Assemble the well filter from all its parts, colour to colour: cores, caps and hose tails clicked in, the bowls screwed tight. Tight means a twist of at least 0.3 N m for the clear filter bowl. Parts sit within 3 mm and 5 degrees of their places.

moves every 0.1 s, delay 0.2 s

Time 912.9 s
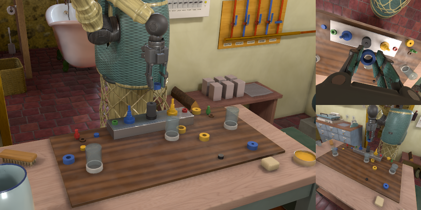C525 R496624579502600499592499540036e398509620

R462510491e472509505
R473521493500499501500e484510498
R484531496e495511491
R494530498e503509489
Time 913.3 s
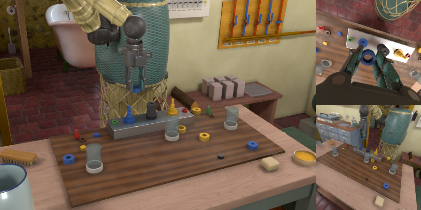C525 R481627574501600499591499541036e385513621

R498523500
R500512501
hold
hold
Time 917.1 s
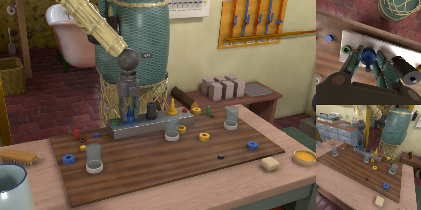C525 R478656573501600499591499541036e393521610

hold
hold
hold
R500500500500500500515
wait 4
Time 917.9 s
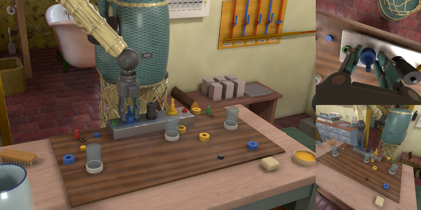C525 R478656573501600499591499541051e392521610

hold
R501489500
R500476500
R497463497e486490516
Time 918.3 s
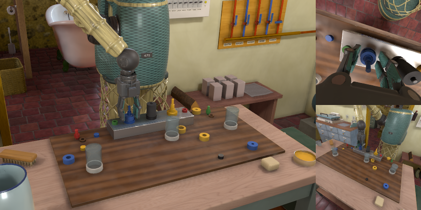C525 R478654573501600500591499541051e392520611

R493458493500500501500e481492517
R485464484
R478475475
R471491468
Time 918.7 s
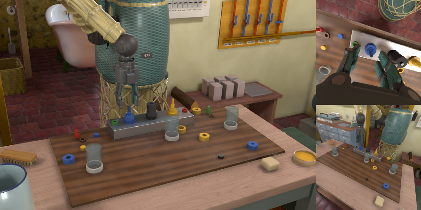C525 R474638569500600499591500541051e384517618

R467503464500500500503e480517496
R466513463e482522491
R467518464e487521490
R468522465e490521489
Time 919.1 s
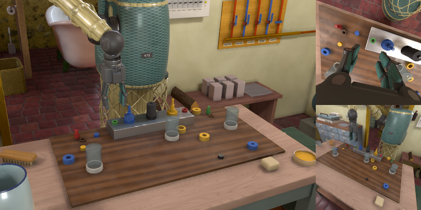C525 R459639551501600500591499541054e375523617

R469523466e492520489
R469524467e493521488
R469524467e494522488
R469525466e495523488
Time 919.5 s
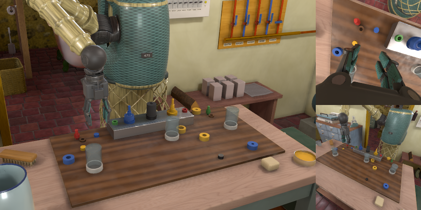C525 R448647537501600500591499541054e371533611

R470524467e497522487
R472522469e498521488
R475520472e499520489
R480517478e500516491
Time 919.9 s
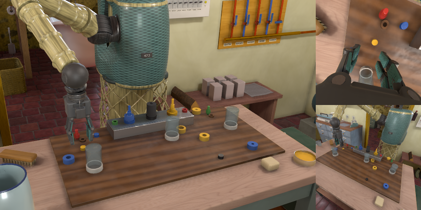C525 R435658522501600500591499541054e369543606

R486511484e500511493
R494505492
R499501498
hold
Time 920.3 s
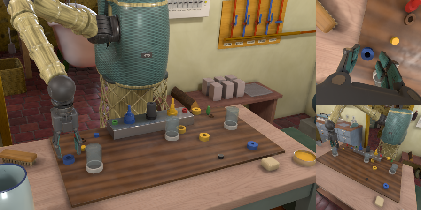C525 R428664514501600500591499541054e369549603

hold
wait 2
R501499501
hold
hold
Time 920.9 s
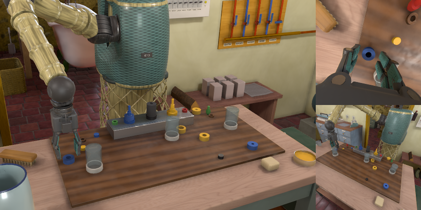C525 R428663514501600499591500541054e369549603

R501499500
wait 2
R501507501
R501514500
R501516500
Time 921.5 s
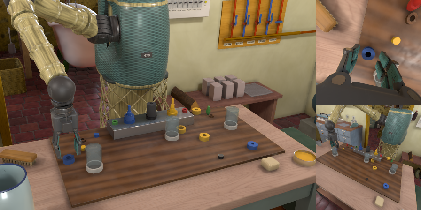C525 R429664514501600499591500541054e370549602

R501513500
R500506501
hold
R501499501500500500476
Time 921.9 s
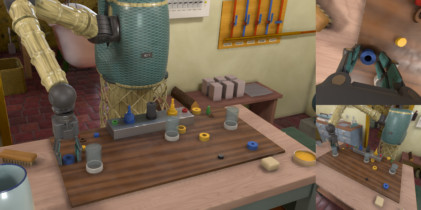C525 R429670514501600499591500541054e371551601

hold
hold
hold
hold
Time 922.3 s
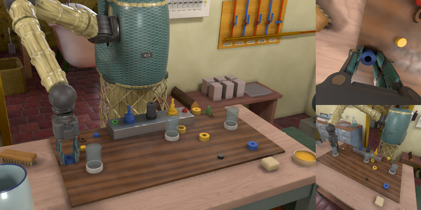C525 R429670514501600499591500541036e371551601

R500499500500500500493
hold
hold
R501500501500500500504
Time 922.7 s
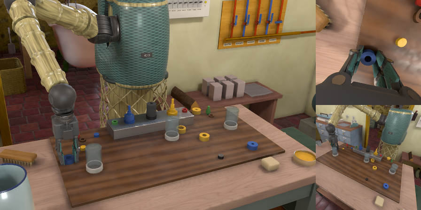C525 R429670514501600500591500541036e371551601

hold
hold
R506492506
R514484514e498489507
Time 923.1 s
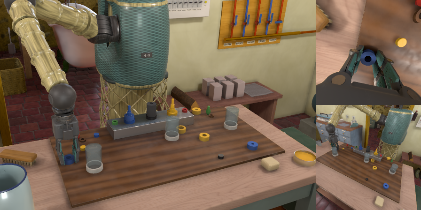C525 R429670514501600499591500541036e371551601

R522478523e499483510
R528476530e502478511
R531475533e504476512
R531477534e505477511
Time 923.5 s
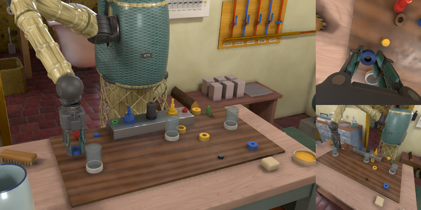C525 R437662524501600499591500541036e371543605

R531478535e506478511
R532477535e507478511
R532478535e508479510
R533478535e510480509
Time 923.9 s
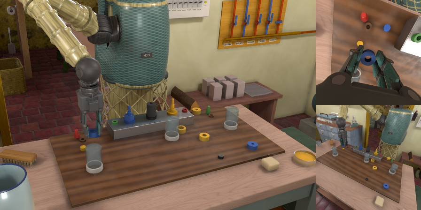C525 R450652540500600499591500541036e373533610

R533479535e511480509
R533479535e512480510
R533480535e514481509
R532482535e515482508
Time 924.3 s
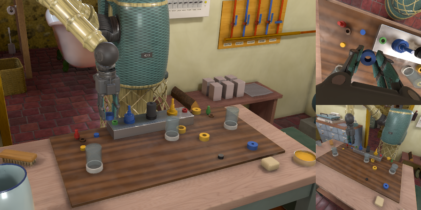C525 R465641558500600499591500541036e378523615

R530486532e515484506
R526493527e514488503
R518502518
R509509510
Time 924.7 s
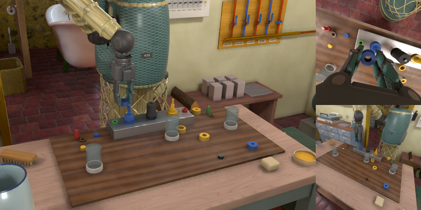C525 R477637572500600499591500541036e385516618

R504508504
hold
hold
hold
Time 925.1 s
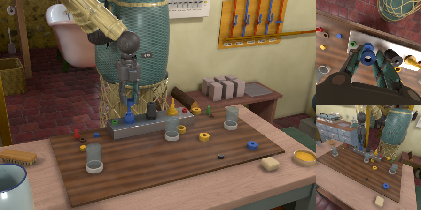C525 R478639573501600500591500541036e387515617

R500501500
R500502501
R500503501
R500504501
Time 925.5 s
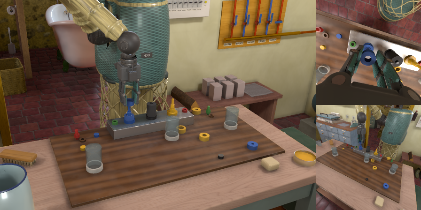C525 R478640573501600500591500541036e388515617

R500506500
R500506500
R500505500
R501505500
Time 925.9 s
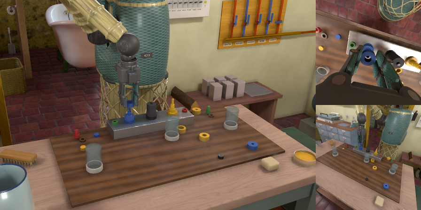C525 R478642573500600500591500541036e388516616

R501505500
R500505500
R500505501e500504497
R501505501
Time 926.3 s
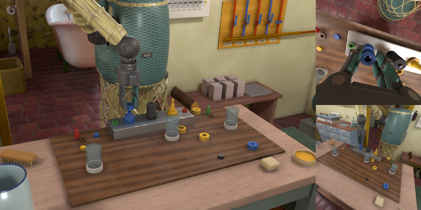C525 R478645573500600500591500541036e389517615

R501505500
R500505500
R500505500
R500505500
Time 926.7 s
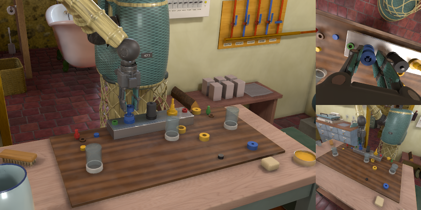C525 R478647573500600500591500541036e390518614

R500506500
R501506501
R501505501
R500505500
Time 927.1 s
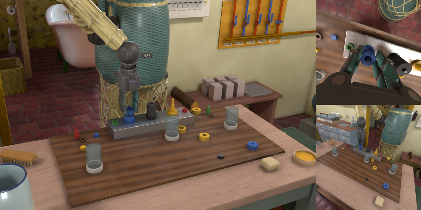C525 R478650573500600499591500541036e391518613

R500505501
R500505501
hold
hold
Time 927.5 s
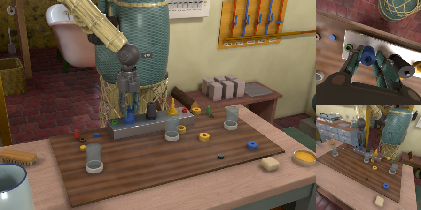C525 R478652573501600499591500541036e392519612

R500500500
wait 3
R501500501500500500515
hold
hold
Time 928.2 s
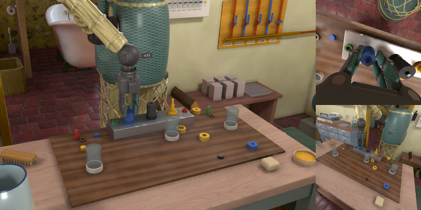C525 R478652574501600499591500541048e392519612

R500499500
hold
hold
R500498500
R501488500
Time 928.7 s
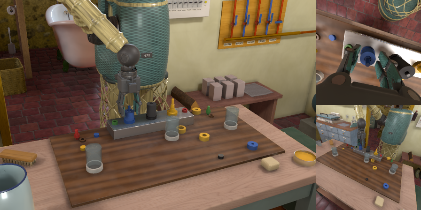C525 R478652574501600500591500541051e392519612

R503477500
R511470498e499492508
R521471495e508493503
R536479490e525494495
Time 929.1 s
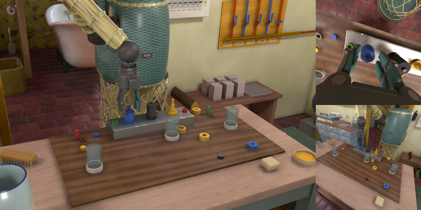C525 R480643573501600499591500541051e391516615

R547488487e538498487
R552496486e544502483
R553501486e546505482
R552505486e546508482
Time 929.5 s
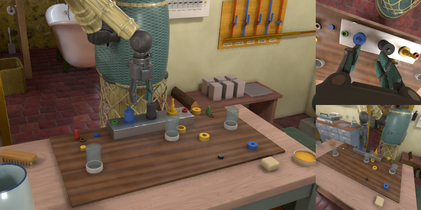C525 R496637569500600500591500541051e406515611

R552507487499500500503e546511483
R552509487
R552510486
R551510486
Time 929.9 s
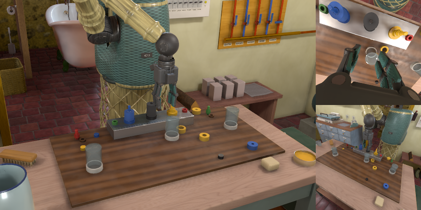C525 R519639564499600499591501541051e428520605

R551512486e543521487
R551513486
R550513486
R551513486
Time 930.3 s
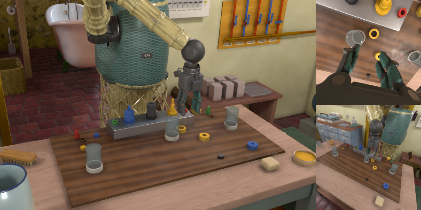C525 R545645559499600500591501541054e449528600

R551513486e543529492
R550514486
R550516485
R550516486
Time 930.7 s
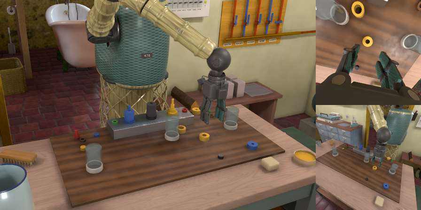C525 R566649554500600500591500541054e469541598

R550516487e543538500
R546517487
R541519487
R531518491
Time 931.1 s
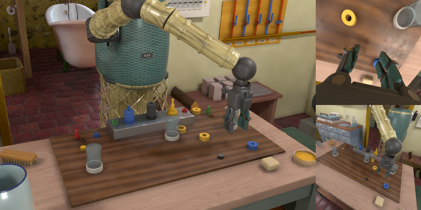C525 R588656550500600500591500541054e489557599

R519516494
R508509496
hold
hold
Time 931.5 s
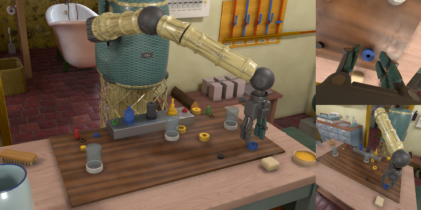C525 R600664547500600500591500541054e500569602

hold
hold
hold
R499500499
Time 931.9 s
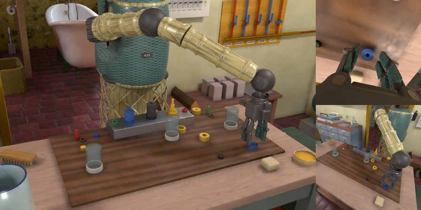C525 R600664547500600499591500541054e500568601

R498500499
hold
hold
hold
